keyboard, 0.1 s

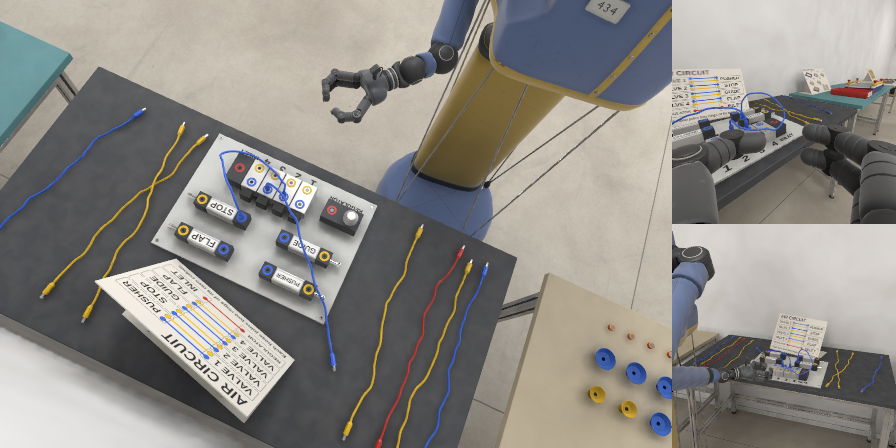R 91 1096 728, -90 11 -41, -41 9 91, 40, tips 0 -32 159, 15 30 160, -15 31 160. Base. Camera 1251, 10 94 32, 99 -10 0

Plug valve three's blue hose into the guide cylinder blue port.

> a1 x1 B 3 33 -1.6
